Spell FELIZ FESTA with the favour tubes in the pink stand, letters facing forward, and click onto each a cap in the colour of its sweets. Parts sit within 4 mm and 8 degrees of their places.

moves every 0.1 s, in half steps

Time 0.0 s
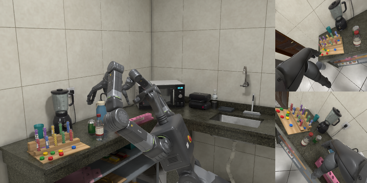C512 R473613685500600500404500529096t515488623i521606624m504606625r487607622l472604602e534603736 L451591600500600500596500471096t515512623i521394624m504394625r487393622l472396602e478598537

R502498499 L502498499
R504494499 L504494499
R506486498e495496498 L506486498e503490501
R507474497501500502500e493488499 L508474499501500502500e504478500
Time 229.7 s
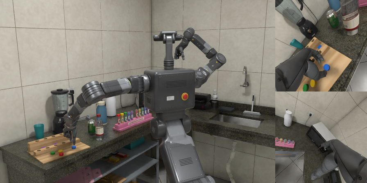C512 R589542768500600500460500592096t515488623i521606624m504606625r487607622l472604602e654546730 L399663634501600500541500409034t515478625i524429625m507429626r490459566l479460559e447569564

hold
hold
L501508502
L501520502
L501528502499500503500
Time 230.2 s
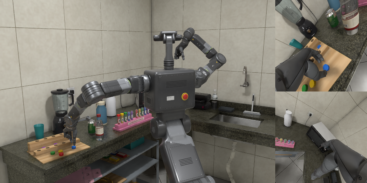C512 R589542768500600500460500592096t515488623i521606624m504606625r487607622l472604602e654546730 L399665634501600500541500409034t515478625i524429625m507429626r490459566l479460559e447570565

L501528502
L501526504
L499522503
hold
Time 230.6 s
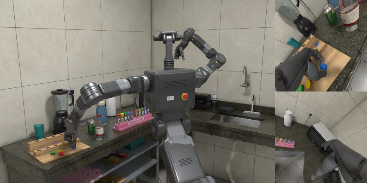C512 R589542768500600500460500592096t515488623i521606624m504606625r487607622l472604602e654546730 L399671635500600500541500409034t515478625i524429625m507429626r490459566l479460559e445572567

L501504502
hold
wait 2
Lt500494500i500505500m500506500
hold
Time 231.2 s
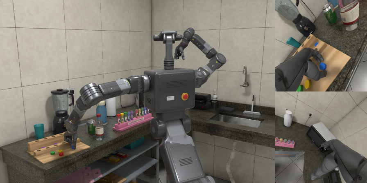C512 R589542768500600500460500592096t515488623i521606624m504606625r487607622l472604602e654546730 L399671634500600500541500409034t515478625i524429625m507429626r490459566l479460559e445573567

Li500505500m500506500
Lt500494500i500505500m500504500
Lt500494499i500502500m499503499
Lt501485496i499505499m499507497r500500497l500500498
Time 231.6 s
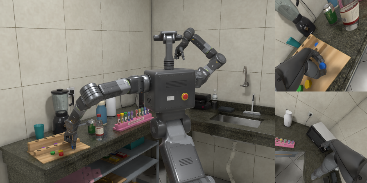C512 R589542768500600500460500592096t515488623i521606624m504606625r487607622l472604602e654546730 L399671634500600500541500409022t515472625i524436625m507435626r490459566l479460559e445572567

Lt502478492i499508497m499511495
Lt501488496i499505498m500507497r500500497l501500497
L501488502t500490497r500500497
L501472502499500498500t500488496i499505498m500508497r500500497l501500498
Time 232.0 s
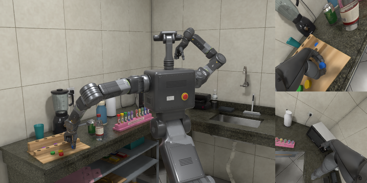C512 R589542768500600500460500592096t515488623i521606624m504606625r487607622l472604602e654546730 L399671635500600500541500409019t516470624i523436625m506436625r490459563l479460556e445572567

L501448504t501484495i499507498m500509496r500500497l500500498
L503422507t501483495r500500497l500500498
L507398519t501482494i499508498m500510496l500500498
L513386533r500499497l500499498
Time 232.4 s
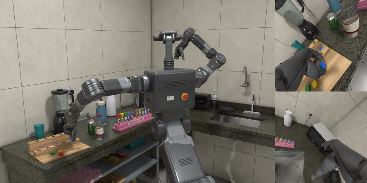C512 R589542768500600500460500592096t515488623i521606624m504606625r487607622l472604602e654546730 L400657636500600500541500409019t516470624i524437625m506436625r490460559l479460554e448564564

L523384553e520452490
L532390569e510460498
L539402581502498499500t500483495r499499499l500499499
L546416594
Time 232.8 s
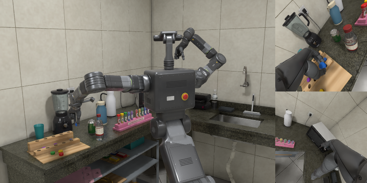C512 R589542768500600500460500592096t515488623i521606624m504606625r487607622l472604602e654546730 L406635648500600500542500409018t515470624i524437625m507436625r490459557l479459552e450556564

L552432604
L557446609499498498500t501483495i499507498r500499499e450514542
L560458612e439530552
L563466615t501484495i499506498r500499499l500500499e430540567
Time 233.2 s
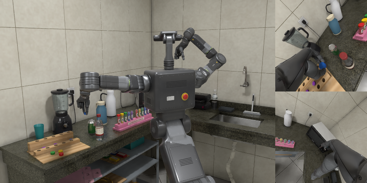C512 R589542768500600500460500592096t515488623i521606624m504606625r487607622l472604602e654546730 L417623669501600500542499409019t515470624i524437625m507436625r490458556l478459551e441557572

L569476612502498499500m499509497
L573482613502496499500t501485496
L574490610
L579494611500498500500
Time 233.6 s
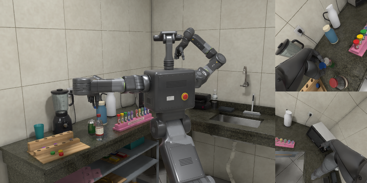C512 R589542768500600500460500592096t515488623i521606624m504606625r487607622l472604602e654546730 L429620688501600500544500410019t515470624i524437625m506436625r490457556l478459551e426567592

L583498605500498500500
L589500602500498500500
L591504599501498502500e481552663
L593506596501498502500e496540661
